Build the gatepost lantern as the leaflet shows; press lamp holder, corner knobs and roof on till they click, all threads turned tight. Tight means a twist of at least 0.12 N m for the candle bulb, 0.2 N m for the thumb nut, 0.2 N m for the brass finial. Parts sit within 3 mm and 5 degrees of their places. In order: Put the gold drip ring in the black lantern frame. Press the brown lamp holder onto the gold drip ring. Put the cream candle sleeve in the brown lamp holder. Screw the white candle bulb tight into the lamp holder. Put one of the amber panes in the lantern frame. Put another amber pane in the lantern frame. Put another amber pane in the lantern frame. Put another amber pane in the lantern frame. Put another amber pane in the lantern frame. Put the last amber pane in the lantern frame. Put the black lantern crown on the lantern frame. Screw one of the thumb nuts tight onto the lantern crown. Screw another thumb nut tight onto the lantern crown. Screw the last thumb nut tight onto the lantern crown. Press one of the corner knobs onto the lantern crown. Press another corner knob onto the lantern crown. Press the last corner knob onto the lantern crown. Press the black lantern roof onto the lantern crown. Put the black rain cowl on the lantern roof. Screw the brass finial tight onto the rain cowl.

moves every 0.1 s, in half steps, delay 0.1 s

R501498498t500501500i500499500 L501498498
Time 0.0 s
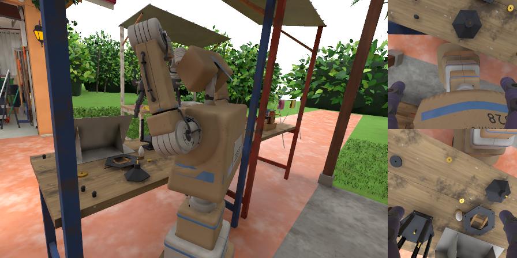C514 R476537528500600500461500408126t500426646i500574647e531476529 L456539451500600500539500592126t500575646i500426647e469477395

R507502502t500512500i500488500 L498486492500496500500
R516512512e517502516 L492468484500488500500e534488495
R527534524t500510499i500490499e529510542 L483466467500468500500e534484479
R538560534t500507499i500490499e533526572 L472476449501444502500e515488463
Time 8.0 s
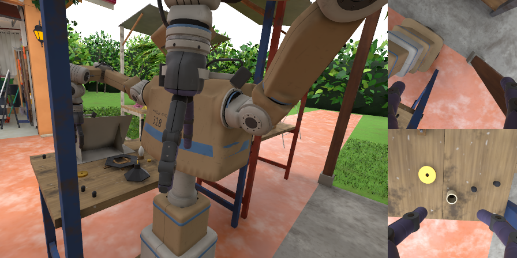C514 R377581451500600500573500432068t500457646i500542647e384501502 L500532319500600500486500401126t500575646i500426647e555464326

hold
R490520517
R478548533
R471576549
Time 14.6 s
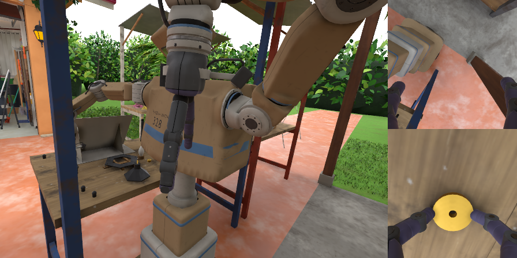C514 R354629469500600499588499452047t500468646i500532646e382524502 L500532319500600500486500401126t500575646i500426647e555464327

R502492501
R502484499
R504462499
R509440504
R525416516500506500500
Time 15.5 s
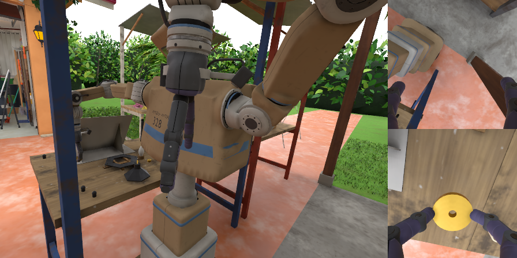C514 R360609474500600499585500447047t500468646i500532646e390522515 L501532319500600500486500401126t500575646i500426647e555464327

R524472512499506498500e512490515 Le496500499
R524472514499506498500e514478515 Le496500499
R524472514502506499500e514478515
R524466514500506500500e516476514 Le498500501
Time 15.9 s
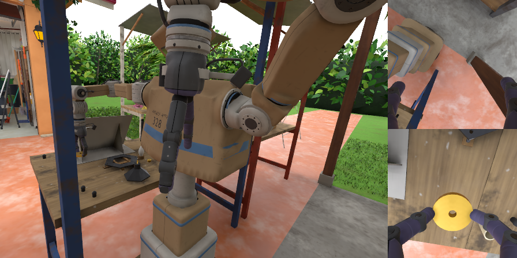C514 R365603477500600499582499443047t500468646i500532646e394520519 L500532319500600500486500401126t500575646i500426647e555464326

R539446529500512500500e537456530
R556422548500518500500e560432540
R550410557500520500500e572420539
R535408561499520498500e573412526
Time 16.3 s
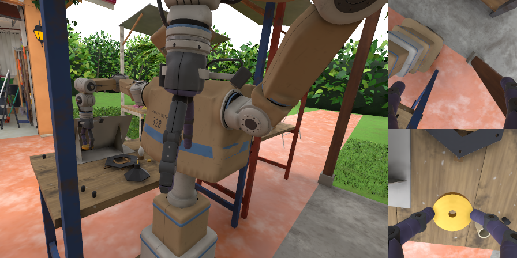C514 R373592484499600500577500436047t500468646i500532646e402511526 L500532319500600500486500401126t500575646i500426647e555464327

R512410561499518498500e564410508
R493414560499516498500e554410492
R482428550499514498500e536420478
R478444541500512500500e522434472
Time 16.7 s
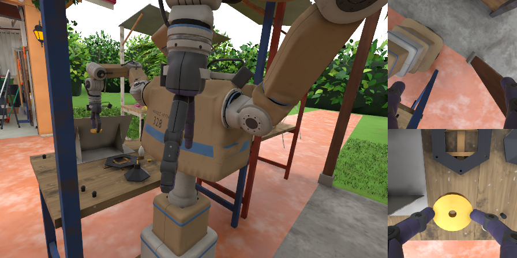C514 R376574497500600500567500426047t500468646i500531646e417491529 L500532319500600500486500401126t500575646i500426647e555464326

R479458532500510500500e511448472
R485470522500506500500e504462476
R495482512e502478485
R501492504501502502500e500492494
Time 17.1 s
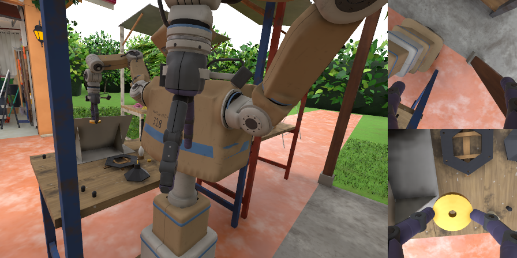C514 R371565504500600499562499422047t500468646i500531646e420480523 L500532319500600500486500401126t500575646i500426647e555464327

hold
hold
hold
hold
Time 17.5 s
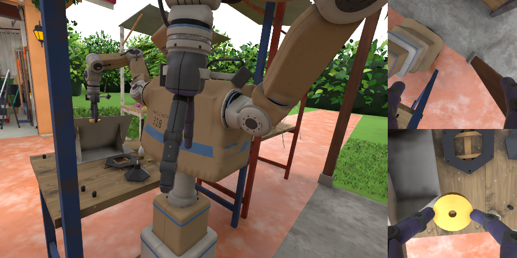C514 R370564504500600500561500421047t500468646i500531646e420479522 L500532319500600500486500401126t500575646i500426647e555464327

R502494501 L504496499
R502490501e498496501 L504492501e499492502
R504488499e496494501 L504490501e499488502
L502492499
hold
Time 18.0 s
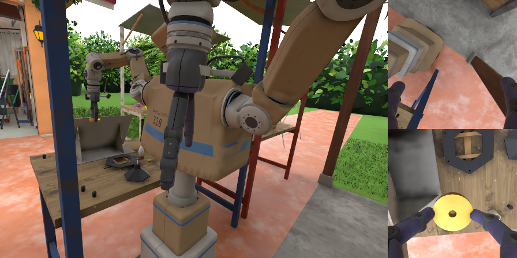C514 R370563504500600500561500421047t500468646i500531646e420478523 L500531319500600500486500401126t500575646i500426647e555463327

hold
R502496501 L504498501
hold
hold
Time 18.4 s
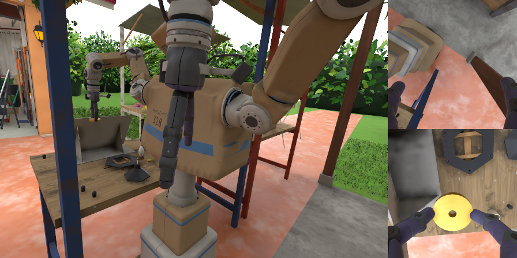C514 R370563504500600500561500421047t500468646i500531646e420478523 L500531319500600500486500401126t500575646i500426647e555463327

B493499496
B481498488
B468496479
B457495472
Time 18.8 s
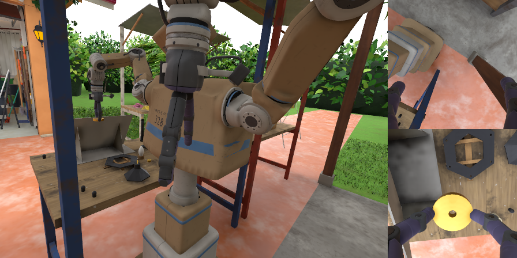C514 R375563511500600500559500420047t500468646i500531646e424478527 L500531323500600500484500401126t500575646i500426647e556463329

B447494465
B441494461
B437494458
B437494458
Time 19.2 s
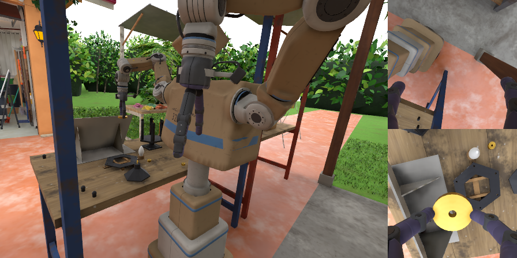C514 R400563543500600500550500414047t500468646i500531646e448478551 L504531343500600500474500404126t500575646i500426647e559463341

B442494461
B448494465
B457495471
B468496479
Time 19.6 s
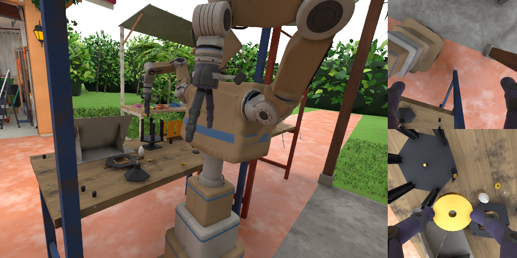C514 R429563573499600499540500409047t500468646i500531646e478478577 L511530362500600500463500407126t500575646i500426647e564463355

R498496494 B481497487
hold
hold
hold
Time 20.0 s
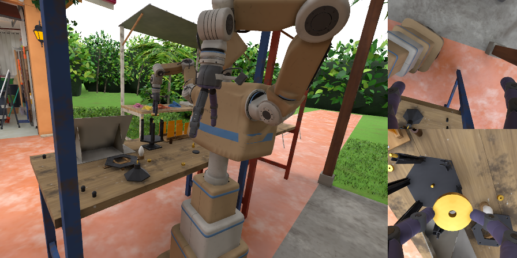C514 R438563581499600499537500407047t500468646i500531646e490478585 L512531368500600500460500408126t500575646i500426647e566463360

hold
hold
hold
hold
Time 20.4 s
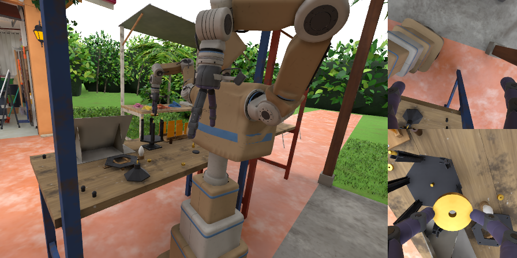C514 R437563581500600500538500407047t500468646i500531646e490478585 L512531367500600500460500408126t500575646i500426647e566463360

hold
R497482511500504500500
R491468527500506500500
R482462542500508500500
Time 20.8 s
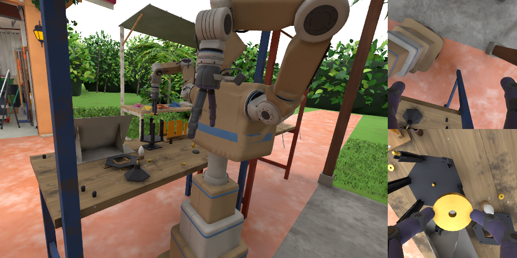C514 R436561583500600499536500407047t500468646i500532646e490477585 L512531367500600500460500408126t500575646i500426647e566463360

R478466549500510500500
R477486547500510500500
R483510539502508501500
R490528525502504501500
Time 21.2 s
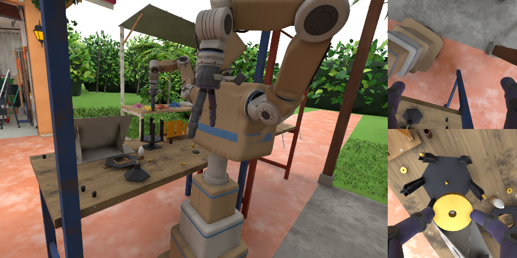C514 R431557592500600499530499404047t500468646i500531646e485475582 L512531367500600500460500408126t500575646i500426647e566463360

R497538511
R501532504500502500500
R502522501
R501510498
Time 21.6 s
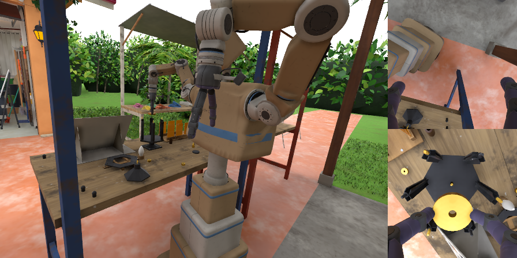C514 R429564595500600499528499404047t500468646i500531646e482479584 L512531367500600500460500408126t500575646i500426647e566463360

R503502497
hold
hold
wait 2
R504496501
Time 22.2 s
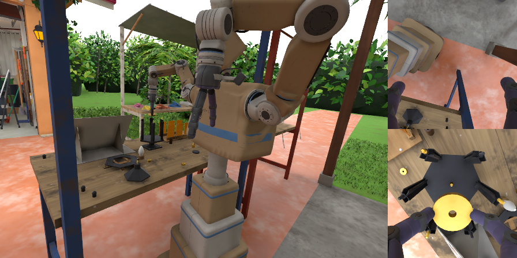C514 R429566595500600499528499404047t500468646i500531646e482480585 L512531367500600500460500408126t500575646i500426647e566463360

R505496503
hold
hold
hold
R508522498
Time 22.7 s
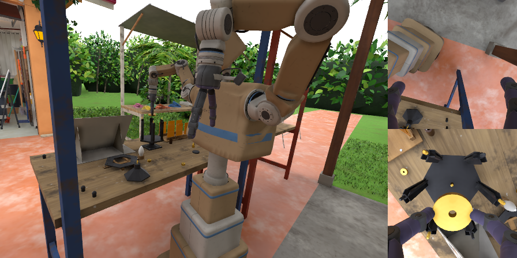C514 R430566595500600499528499404047t500468646i500531646e482480585 L512531367500600500460500408126t500575646i500426647e566463360

R510550499
R508580500502500501500
R506600498502502501500
R503604497
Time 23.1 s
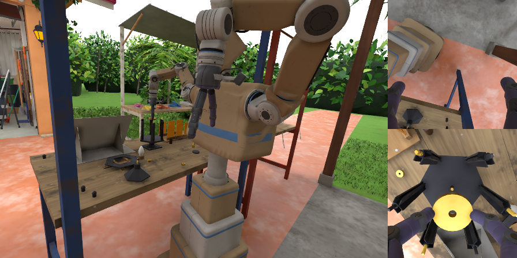C514 R431576596500600500528500404047t500468646i500531646e481486588 L512531367500600500460500408126t500575646i500426647e566463360

R502592499
R504578499502500499500
R504562499
R504546499
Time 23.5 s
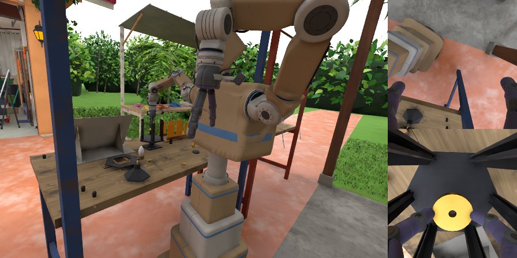C514 R431597595500600500527500404047t500468646i500531646e476496591 L512531367500600500460500408126t500575646i500426647e566463360

R502526499
R504512499
hold
hold
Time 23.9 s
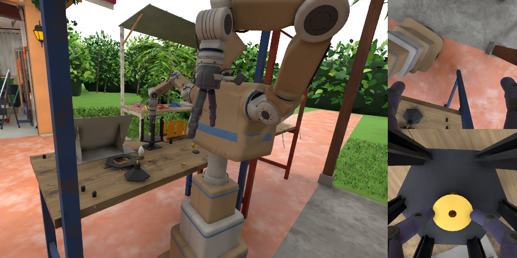C514 R431605595500600501527500404047t500468646i500531646e474500591 L512531367500600500460500408126t500575646i500426647e567463360

hold
R502510499
R502522499
R504524499
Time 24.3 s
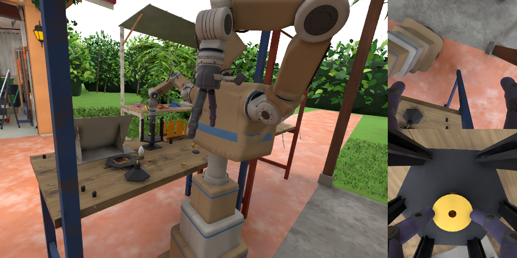C514 R431606595500600501527501404047t500468646i500531646e474501591 L512531367500600500460500408126t500575646i500426647e566463360

R504518499t500509498i500488498
R504508499t500503499i500496499
Rt500499500i500501500
Rt500497500i500503500
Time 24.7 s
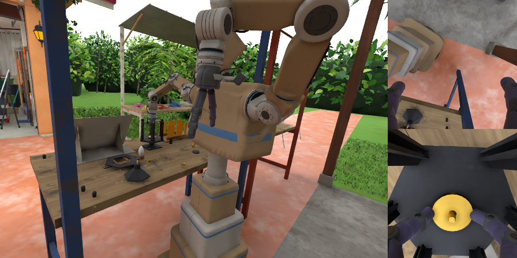C514 R431610595500600501527500404048t500467646i500532646e472503591 L512531367500600500460500408126t500575646i500426647e566463360

Rt500495500i500505500
Rt500494500i500507500
Rt500496500
Ri500503500
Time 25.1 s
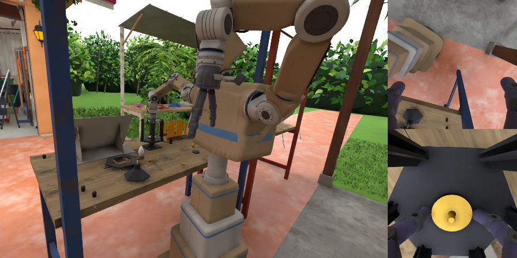C514 R431610595500600501527501404058t500462646i500536646e472503591 L512531367500600500460500408126t500575646i500426647e566463360

hold
hold
R502472499
R502442499
R502410499
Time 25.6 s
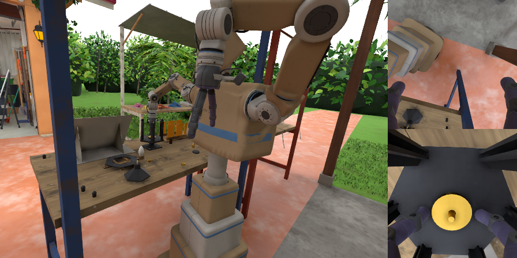C514 R431608595500600501527501404062t500460646i500539646e473502591 L512531367500600500460500408126t500575646i500426647e566463360

R503390497
R504382499
R502380499t500506500i500494500
R502392499t500512500i500488500
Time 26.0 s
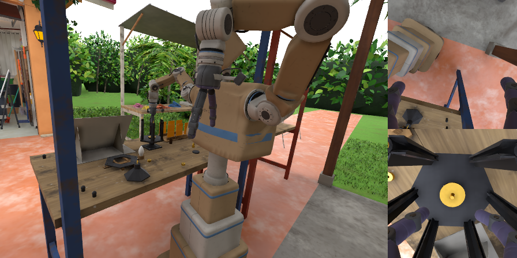C514 R431587595500600501527501404062t500460646i500539646e480491590 L512531367500600500460500408126t500575646i500426647e566463360

R507406504t500508500i500492500
R525426518498504501500t500504499i500494499
R544446536498510501500t500503500i500496500
R566464555500516500500t500503500i500496500
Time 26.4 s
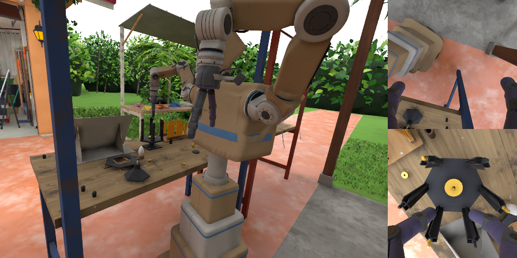C514 R433567597500600501526501403043t500470646i500530646e485481586 L512531367500600500460500408126t500575646i500426647e566463360

R582482568499518498500t500507499i500491499
R582498568499520498500t500502500i500498500
R576510563500520500500t500499501i500501501
R565526553502518499500
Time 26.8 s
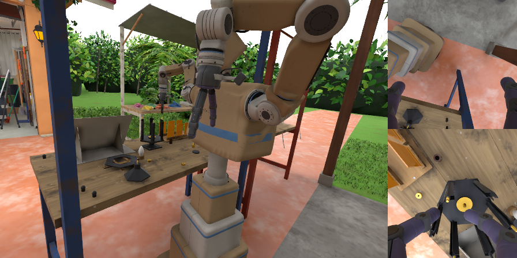C514 R450564613500600500511500401032t500475645i500524646e498479587 L512531367500600500460500408126t500575646i500426647e566463360

R558542547502518499500t500499500
R550564541500518500500
R544582534500520500500
R531598525502522499500
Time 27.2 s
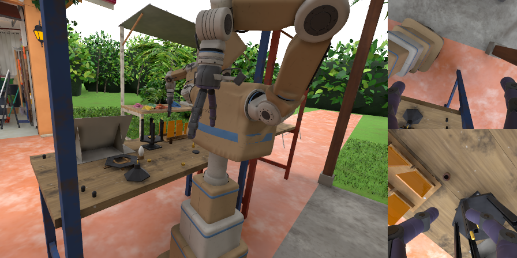C514 R460573622500600500499500400036t500473646i500526647e502484590 L512531367500600500460500408126t500575646i500426647e566463360

R521606515502522499500
R512604507502522499500
R506596500502520499500
R502578499502512499500
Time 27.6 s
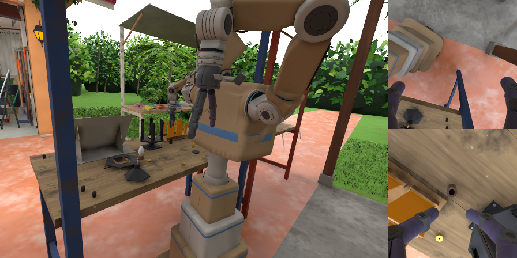C514 R465596626500600499483499402036t500473646i500526647e502498596 L512531367500600500460500408126t500575646i500426647e566463360

R502562499502506501500e492548510
R502542499
R501530498
R502514499
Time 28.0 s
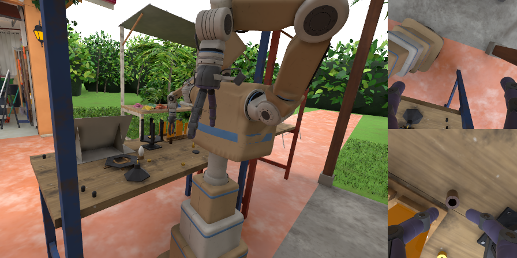C514 R465611626500600500477500403036t500473646i500526647e500509598 L512531367500600500460500408126t500575646i500426647e566463360

hold
R504496499500500500500
hold
R501500498
R501518498500502500500
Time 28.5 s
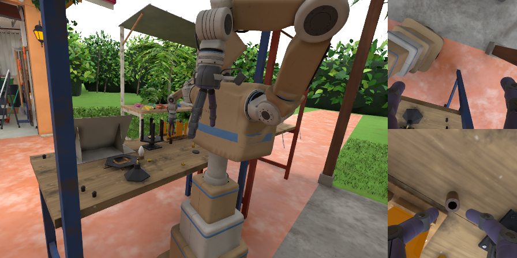C514 R465613626500600500477500403036t500473646i500526647e500509598 L512531367500600500460500408126t500575646i500426647e566463360

R502536499
R502544499
R504544499
R504534499 L504498499
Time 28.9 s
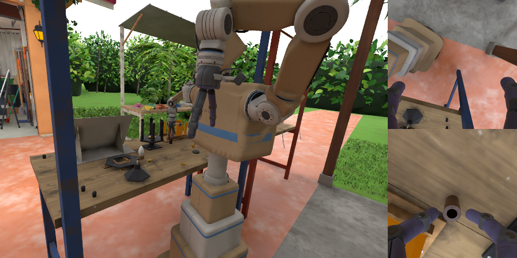C514 R465621626500600500476500403036t500473646i500526647e497513599 L512531367500600500460500408126t500575646i500426647e566463360

R502522499
R502510499
hold
hold
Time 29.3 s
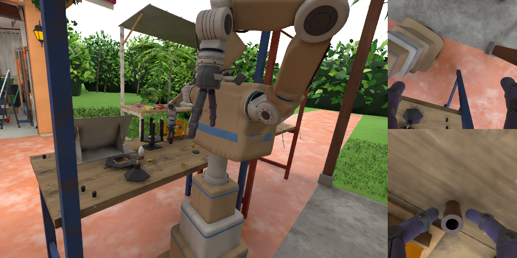C514 R465626626500600500476500403036t500473646i500526647e495517599 L512531367500600500460500408126t500575646i500426647e566463360

Rt500505500i500495500
hold
Rt500505500i500495500
Rt500505500i500495500
Rt500504500i500495500
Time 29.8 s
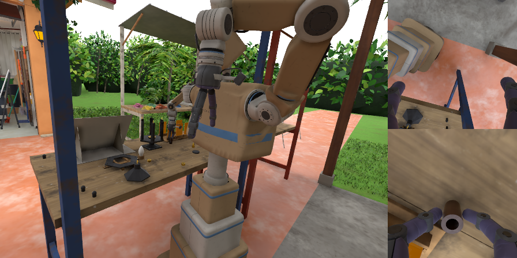C514 R465626626500600500476500403026t500479646i500521647e496517599 L512531367500600500460500408126t500575646i500426647e566463360

Rt500502500i500494500
Rt500511496i500483493
Rt500522490i500468483
Rt500531483i500458472
Ri500459474
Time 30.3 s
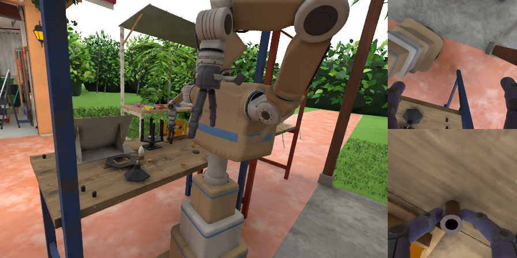C514 R465626626500600500476500403020t500481646i500517646e496517599 L512531367500600500460500408126t500575646i500426647e566463360

R501490498t500531484i500458474
R501468498
R504444499t500530484
R504414499500496500500
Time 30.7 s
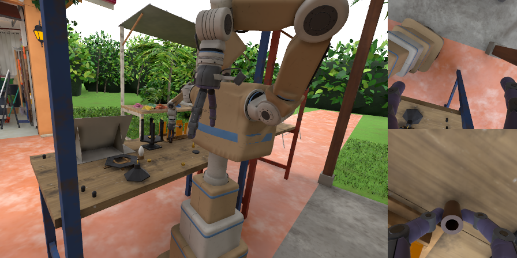C514 R465623626500600500476500403019t500482645i500517646e497515599 L512531367500600500460500408126t500575646i500426647e566463360

R502392499498490501500
R502380499498484501500e521430486
R501376498500480500500e518430483
R499374496500480500500
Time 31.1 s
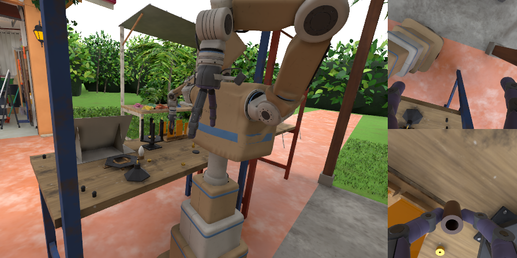C514 R465602626500600500482500402018t500482645i500517646e502502597 L512531367500600500460500408126t500575646i500426647e566463360

R494376491498480501500
R486388485498480499500
R480396480498480499500
R472408472498482501500
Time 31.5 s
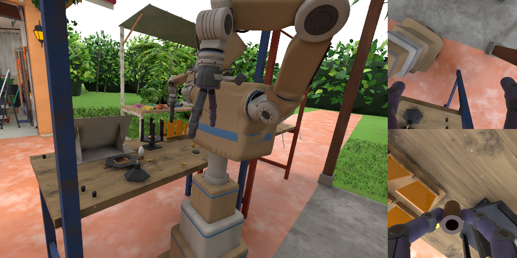C514 R463577624500600501497501400018t500482645i500517646e503486591 L512531367500600500460500408126t500575646i500426647e566463360

R464422466498484501500
R454434458498484501500
R446450450498484501500
R432464437498484501500
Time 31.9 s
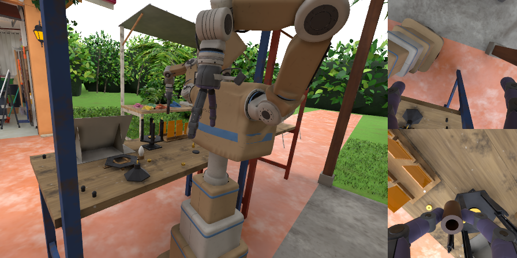C514 R455560617500600501510501400018t500482645i500517646e499476585 L512531367500600500460500408126t500575646i500426647e566463360

R424476431498482501500
R424488431498484501500
R434502439500486500500
R448520451501490502500
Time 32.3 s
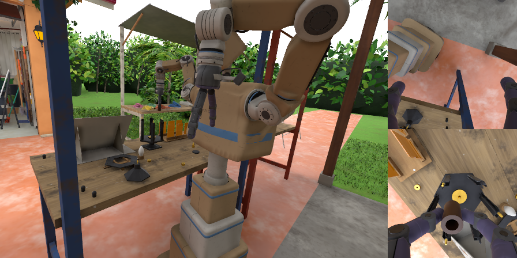C514 R439554603501600500522500402018t500482645i500517646e489473582 L512531367500600500460500408126t500575646i500426647e566463360

R467532467499494502500
R485532483
R496526493
R501512498
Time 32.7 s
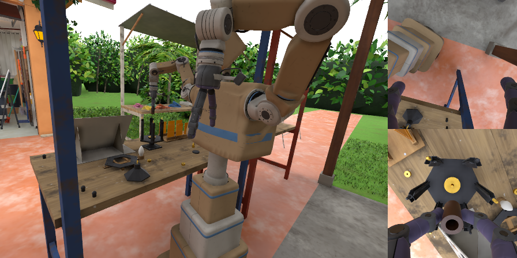C514 R431561595501600500527500404018t500482645i500517646e483476582 L512531367500600500460500408126t500575646i500426647e566463360

hold
hold
R504520501
R504546501
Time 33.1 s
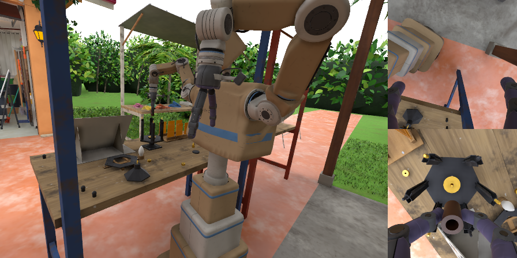C514 R431563595500600500527500404018t500482645i500517646e483477583 L512531367500600500460500408126t500575646i500426647e567463360

R504568501
R504578501
R504572499502502501500
R503556497
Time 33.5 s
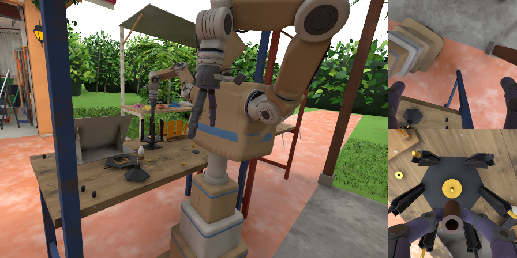C514 R431577596501600500527500404018t500482645i500517646e481485587 L512531367500600500460500408126t500575646i500426647e566463360

R503540497
R504526499
R502512501
hold
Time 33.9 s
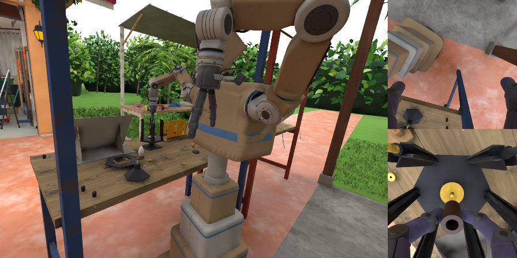C514 R431587595500600501526501404018t500482645i500517646e479490589 L512531367500600500460500408126t500575646i500426647e567463360

R504496499
hold
R504500499
R504518499
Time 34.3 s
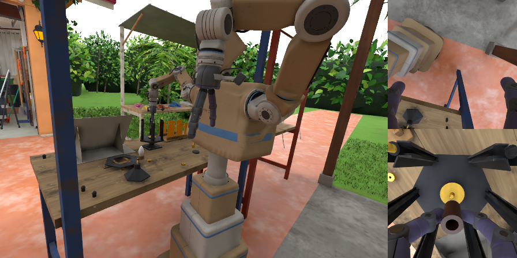C514 R431588595500600501526501404018t500482645i500517646e479490589 L512531367500600500460500408126t500575646i500426647e566463360

R504538499
R502546499500498500500
R502546501
R504536499
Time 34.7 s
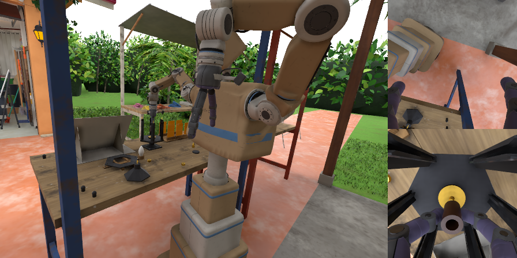C514 R431595595500600501527501404018t500482645i500517646e477494590 L512531367500600500460500408126t500575646i500426647e566463360

R503524497
R504510499
hold
hold
